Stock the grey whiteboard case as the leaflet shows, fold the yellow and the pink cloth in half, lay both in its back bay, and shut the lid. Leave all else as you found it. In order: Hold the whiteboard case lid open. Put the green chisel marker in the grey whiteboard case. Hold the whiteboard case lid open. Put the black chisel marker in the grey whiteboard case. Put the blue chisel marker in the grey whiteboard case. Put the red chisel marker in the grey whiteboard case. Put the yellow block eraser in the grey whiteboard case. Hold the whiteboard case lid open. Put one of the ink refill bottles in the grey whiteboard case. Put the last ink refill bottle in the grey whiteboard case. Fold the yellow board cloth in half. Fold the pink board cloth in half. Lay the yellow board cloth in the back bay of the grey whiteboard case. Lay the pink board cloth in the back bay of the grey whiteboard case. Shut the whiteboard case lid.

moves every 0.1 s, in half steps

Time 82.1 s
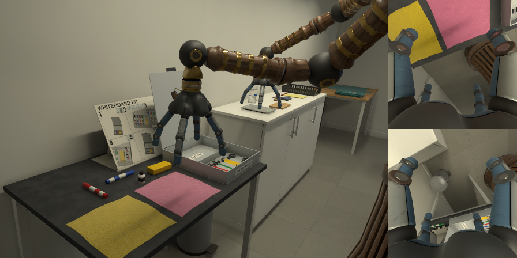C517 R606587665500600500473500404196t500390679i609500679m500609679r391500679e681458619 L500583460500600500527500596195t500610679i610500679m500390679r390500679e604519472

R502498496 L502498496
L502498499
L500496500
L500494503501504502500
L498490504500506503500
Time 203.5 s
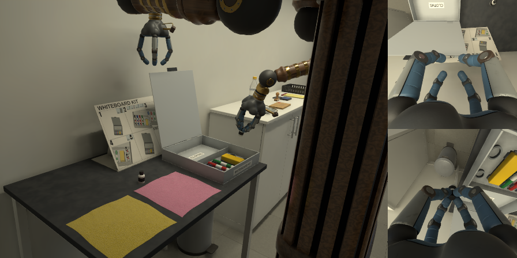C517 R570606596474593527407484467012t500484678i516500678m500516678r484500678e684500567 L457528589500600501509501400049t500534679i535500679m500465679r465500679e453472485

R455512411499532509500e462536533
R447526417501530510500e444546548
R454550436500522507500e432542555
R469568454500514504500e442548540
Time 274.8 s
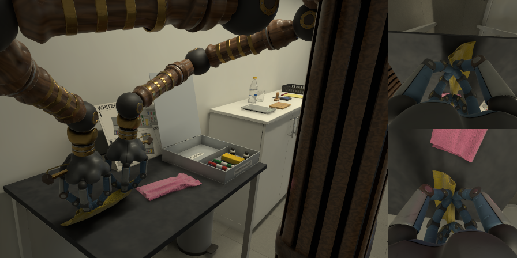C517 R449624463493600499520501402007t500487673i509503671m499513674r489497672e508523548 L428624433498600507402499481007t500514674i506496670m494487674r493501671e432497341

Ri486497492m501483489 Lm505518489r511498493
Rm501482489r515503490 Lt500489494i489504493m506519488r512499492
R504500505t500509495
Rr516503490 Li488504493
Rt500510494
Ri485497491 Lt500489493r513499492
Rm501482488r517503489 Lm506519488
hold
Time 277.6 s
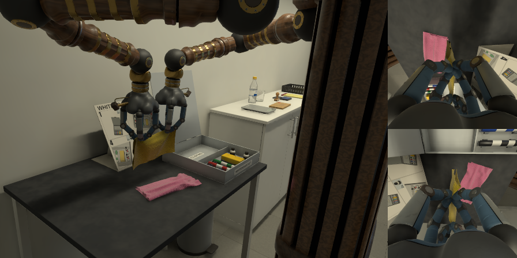C517 R480592532492600500511501401007t500487674i509504672m499513674r488497673e559500599 L457592503498600508401498489006t500514675i505495671m494488675r493502671e414487406

R565500594503502502500e602480535 L558500583501500503500e513518608
R566500593503500502500e599476529 L559500584502500504500e518512604
R564498592e600476524 L558500583502500504500e525514603
R564498592504502500500 L556500582502500504500e530516602
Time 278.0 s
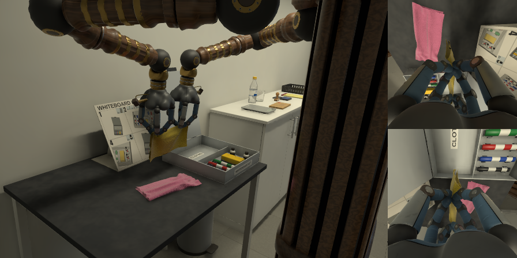C517 R493592551490599502511503401007t500487674i509504672m499513674r488497673e581496606 L470592522496600509401497489006t500514675i505495671m494488675r493502671e418490429

R562498591503502502500 L556498582502500504500e533514597
R561498592503500502500 L556498582502500504500e539514595
R564498592503500502500 L556500582502500504500e544516594
R562498591 L556500582502500504500e548512591
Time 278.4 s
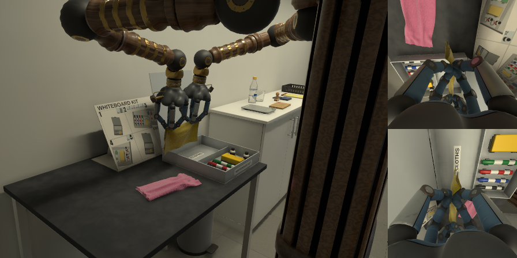C517 R505592570488599503511504401007t500487674i509504672m499513674r488497673e603491608 L482592541494599510401495489006t500514675i505495671m494488675r493502671e426493450

R562500591506502501500 L556500582504498505500e554512590
R560502591505502503500 L554502581504500505500e557512585
R554508590505500503500 L545510580504500505500e558512579
R537522587508500507500 L528524577507500509500
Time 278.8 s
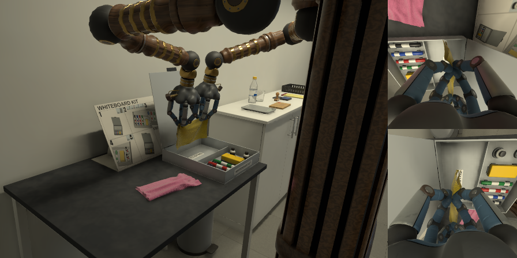C517 R516594589485599506511507401007t500487674i509504672m499513674r489497673e621488606 L493594560491599513401492488006t500514675i505495671m494488675r493502671e438495469

R514538578510502511500 L509540568507500511500
R493554566510502511500 L486556555509500512500
R485564549511500509500r518503489 L475564539510500511500
R491566527 L482570519508500507500e524538514
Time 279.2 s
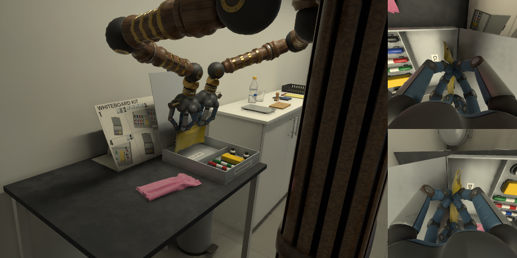C517 R514606602478597511510514401007t500487674i509504672m499513674r489497673e625496604 L491606573484597518402486488006t500514675i505495671m494488675r493502671e447502477

R508566507503502499500t500511494 L497568501502498501500e522538511
R525562489497502493500 L516564481496500495500e517542503
R537556478493500489500i484496490 L531558467490500489500e514544499
R545554471490500485500t500511493m501480487r518503488 L537556461488500486500e512544495
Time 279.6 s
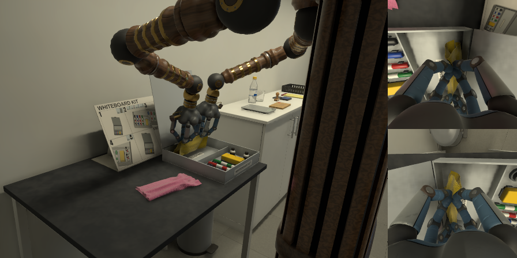C517 R519620599484598507511509401006t500488675i509504672m498513674r489497674e624503603 L496619569489598514401491488006t500514675i505495671m494488675r493502671e450510478

R543550470489500484500 L537554461488500486500e514542497
R540544472490500485500 L531546463489500487500e512538495
R535540477493500489500 L529540466490500489500e512532495
R534536478494500490500 L525538470493500491500e511530497
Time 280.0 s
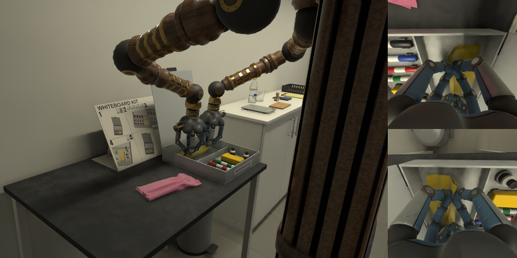C517 R527630592493600500511501401006t500488675i509504672m498513674r489497674e622507603 L504629563499600507401499489006t500514675i505495671m494488675r493502671e453518477

R532532482495500492500 L524536472494500494500
R529530482495500492500 L520532475494500494500
R523522488497502493500 L515524479
R513510494 L505512487497500498500
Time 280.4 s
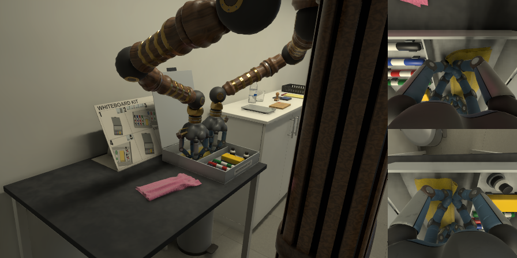C517 R532635589497600497511497401006t500488675i509504672m498513674r489497674e622511602 L508635559502600504401503489006t500514675i505495671m494488675r493502671e454523476

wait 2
Rt500510493m502481488r517503489 Lt500488493i488505492m506519487r513498492
Rt500509494i486496492m502482489r516503490 Lt500491495i492505495m506516490r510498495
Rm502483490r515503491 Lt500492495i493504495m504514491r509498495
Rt500505497i491496496m502487493r510503494 L498500492t500495497i497504498m504510494r504498498
R503496502t500499500i502496501m502498499r500503500 L497498493t500501500i506504503m504501499r496498503
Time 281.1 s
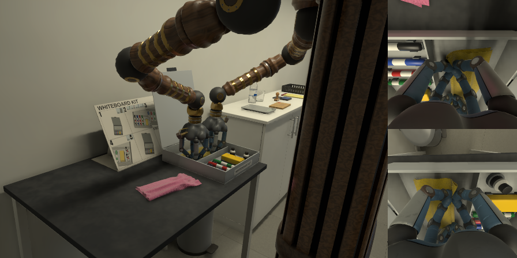C517 R532635588497600497511497401008t500486675i509504673m498513675r489497674e622511602 L508635559503600504401503489008t500514676i506496672m493487675r493502672e454523476

R503494502t500487503i516496505m502512503r486503504 L497496493t500511503i519504507m504488503r483498507
R504492500t500492504i513496506m502509504r489503505 L497494493t500507503i515504507m504492503r486498507
R504478498t500488503i517498505m501514504r485502504 L499480495t500510502i516502505m504488503r484499505
R502460497t500489501i514500502m500513502r486500502 L500460496t500511501i514501502m503487502r486500502
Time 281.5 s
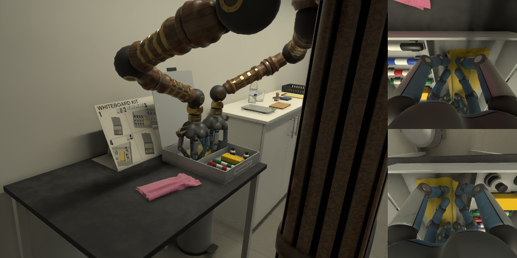C517 R532632589497600497511497401031t500475679i525500679m500525679r475500679e623509602 L508632559503600503401503489029t500525679i524500679m498476679r477500679e454522476

R499438497t500485500i516500500m500516500r484500500 L502438497t500515500i516500500m503484500r483500500e488466505
R499422497t500487500i514500500m500514500r486500500 L501422498t500514500i515500500m501485500r485500500e484456504
R499416490r491500500 L497416493e479454499
R495420481 L496420484500502500500e475458492
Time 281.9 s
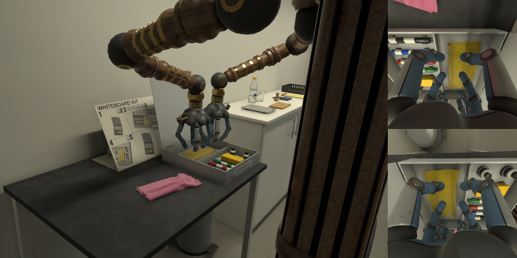C517 R532616588497600497511498401061t500460679i540500679m500540679r460500679e626499603 L508616558502600504401503489060t500540679i540500679m500460679r461500679e449513475

R487440455499504502500e491472507 L485440459503504499500m500498500e463466473
R476464423496506502500 L474464434503506499500
R469484403496506502500 L466486417503508499500
R467498394498508503500 L465498410502508497500
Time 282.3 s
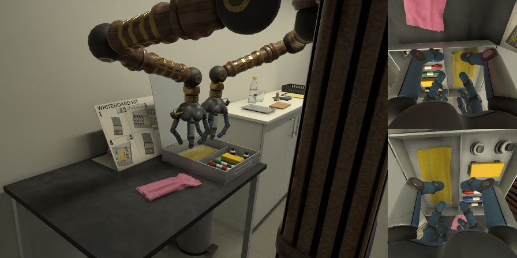C517 R526609572495600496506496400062t500459679i541500679m500541679r459500679e623498605 L502609544503600506400503494062t500541679i541500679m500459679r460500679e438508465

R467504394498508503500 L465504410502508497500e450500424
R468504397498508503500 L467504411504508498500e453492423
R470502398498508503500 L467504411503508499500e457490423
R469502396497508505500 L468504409503508499500e460494418
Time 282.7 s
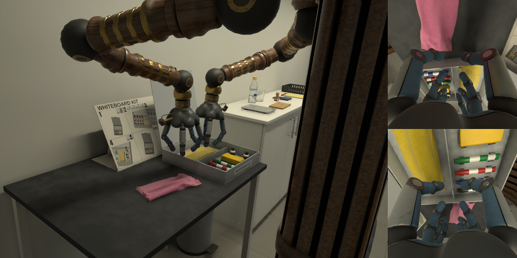C517 R519610549492600495500495400062t500459679i541500679m500541679r459500679e612508604 L495610525505599509400505500062t500541679i541500679m500459679r460500679e427506447

R467504394497508505500 L468504409501508498500e464494416
R466506396498508503500 L467504411502508497500e468490413
R468510397500508504500 L466510412504508498500
R467514399500508504500 L467516411504508498500
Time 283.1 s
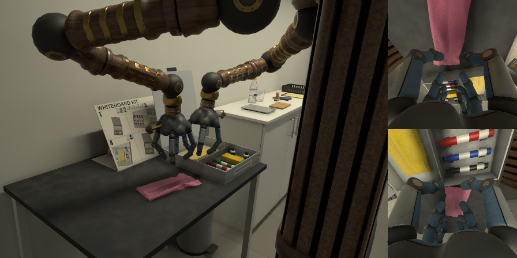C517 R512612527488599495494494400062t500459679i541500679m500541679r459500679e597522601 L487612506507599512400506506062t500541679i541500679m500459679r460500679e419505427

R469524403497508505500 L470526413503508499500
R470536405497506505500 L472536418503508499500
R474546415500506504500 L474546426501508498500
R477552426501506503500 L476550435501506498500
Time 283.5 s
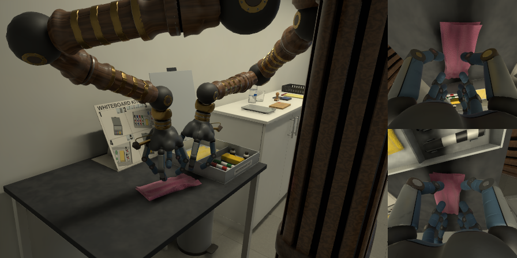C517 R505621508485599494489493401062t500459679i541500679m500541679r459500679e583537592 L481621489509599513401507513062t500541679i541500679m500459679r460500679e417506408

R485548447498504503500 L484548453501504498500
R492538470 L492540474
R499522490 L499522490
hold
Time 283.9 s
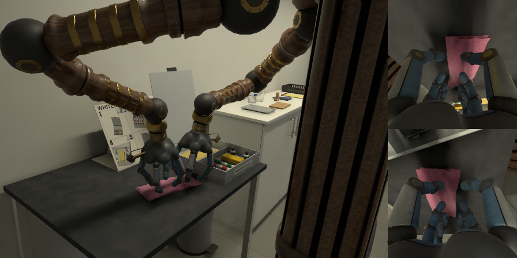C517 R503628502484599494488492401062t500459679i541500679m500541679r459500679e579545587 L479628483510599514401508514062t500541679i541500679m500459679r460500679e417510401

L502500501
R503498499
R501500498
R500512496 L501512498
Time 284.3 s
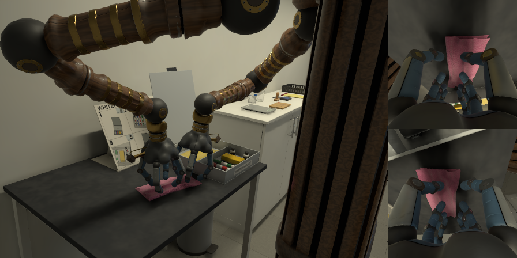C517 R503628502484599494488492401062t500459679i541500679m500541679r459500679e579545587 L479628484510599514401508514062t500541679i541500679m500459679r460500679e417510401

R500528496 L500526496
R499532497 L500530496
R499524497 L499526495
R501518498 L502520497
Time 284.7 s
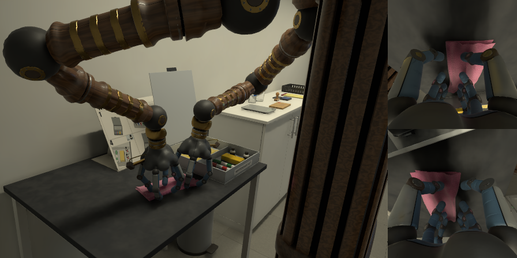C517 R503634501484599494488492401062t500459679i541500679m500541679r459500679e579547585 L479635483510599513401508514062t500541679i541500679m500459679r460500679e418513401

R503516499t500502500i498500500m500498500r502500500 L501516498t500499500i498500500m500501500r502500500
R502510501503502499500i498500499m500497499r502500499 L497510501
R501506505504502498500t500507498i490500497m500489497r510500497 L493506503498500503500t500494498i491500498m500509497r510500497
R500506507502500497500t500512495i482500493m500482493r518500493 L492506505499500506500t500488495i483501494m500517493r517500493
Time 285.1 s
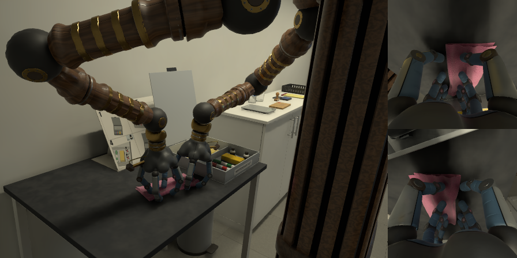C517 R503637502486599495487493401051t500464678i536500677m500535677r465500677e578548584 L478636483508599512401507513054t500537678i536499677m500464677r465500678e419514402

R498504511502500497500t500515493i478500491m500478490r522500491 L492506505499500506500t500485494i478502491m500522491r522500490
R499502509505500496500t500515493i478500490m500479490r521500490 L493504503498500503500t500486494i481501491m500519491r519500491
R502502508505500496500t500511496i484500493m500485493r515500493 L495500501498500503500t500488496i484500493m500516493r516500493
R503502507502500497500t500507498r509500496 L493500500497500505500t500492497
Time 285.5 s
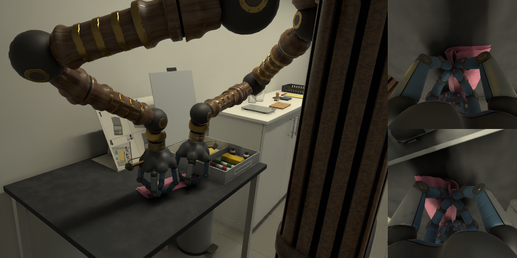C517 R503638504489599498487496401014t500480671i513500668m500513668r486500668e576547584 L476638484505599510401504513014t500520671i513500668m500486668r487501668e419515404

R503500507502500497500t500505499m500494498r506500498 L493502500497500505500t500494498i493500498m500507498r507500498
R502502508505500496500t500506499i494500499m499493498r507501498 L492502502497500505500t500496499i495500499m500507498r507499498
R501504510505500496500m500492497 L492502502497500505500t500496500
R503504511503500495500t500506498i494500499m500490496r509501496 L490504501497500505500t500496500i495500499m500508497r508499496
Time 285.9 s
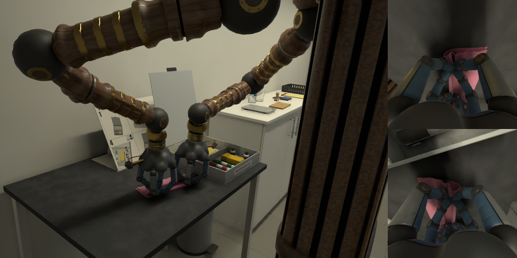C517 R503638506492600500487499401012t500483672i511501669m499514670r488499669e574547584 L474638484502600508401501513010t500516671i510500668m501487669r488501670e419514407

R503502511503500495500t500507497i493499497m501488494r510501495 L490504501497500505500t500495499i494500498m499509497r509499495
Ri492499496m500487494 Lt500494498i493501497m499510496r511499495
R504498505503500499500t500506497r510501495 Li492501496m500511495r512499494
R505486503t500506497i492498496m500487493 L498486496499500502500t500493497i491501495m500512494r513499493
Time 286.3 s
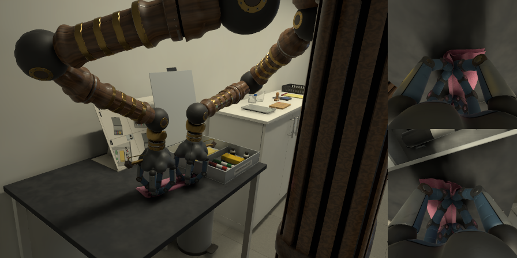C517 R503638507493600501487500401008t500486672i510502669m500513672r488499670e573546584 L473638485500600507401500513008t500515672i510499670m500487671r488501671e419514409

R504470500t500506497r511501494 L498468496m500513493r513499492e492472505
R503456502t500507497i491498496m500487492r512501494 L499454497t500493497i490501495r514499492
R505448503i491498495m500486492 L500448496t500492496m500514492
R504450500i490498494 L499450495i489502494
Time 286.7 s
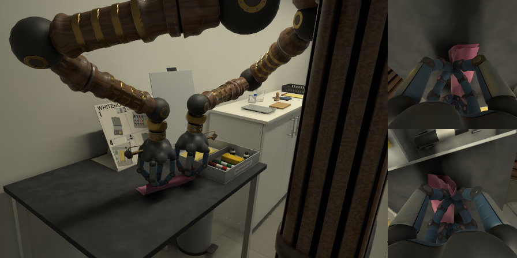C517 R503628507493600501487500401008t500486673i510503670m500513672r489498671e572543586 L473628485500600507401499513008t500514673i510498671m500487672r488501672e417508409

R504458500t500508496i489497494m500485491r513502493 L498458496r515499491
R503474502m500484490r513502492 L499474497t500491495i488502493m500515491
hold
Rt500509495i488497493m501483490r514502492
Lm500516491r515498491
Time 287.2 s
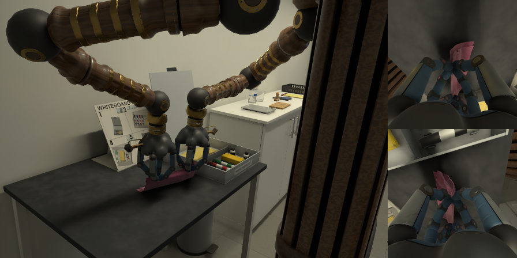C517 R503624507493600501487500401007t500487674i510503671m499513673r489498672e571541587 L473624485500600507401499513007t500514674i510498671m500487672r488502673e416504408

hold
Rt500510495i487497493m501482489r515502491 Li487502492r516498490
R503494502i487497492 L497496498t500490494
R497480512t500510494r515502490 L491480507m500516490
R488464523t500511494i486497492m501481488r516502490 L484464516
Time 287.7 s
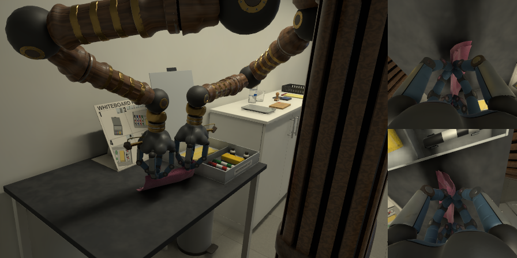C517 R502621509493600501487500401007t500487674i510503672m499513674r489498673e571540588 L472621486500600507401499513007t500514674i510498671m500487673r489502673e416503409

R482448534 L477448526
R479438543501498498500 L474436536498496499500
R478432557499492497500t500511493i485497491m501480487r517502489 L479430543498492499500
R481432568498486499500 L488430548498488499500e499456532
